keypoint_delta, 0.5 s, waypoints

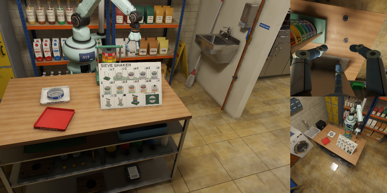R -32 630 1504, 0 100 0, 100 0 -8, 66, tips 0 -41 147, 35 20 146, -36 20 147. Base. Camera 879, 5 57 82, 100 -8 0

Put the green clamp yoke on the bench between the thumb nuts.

R424418483522499558478500444t500500500i501500500m499501500 B500500500
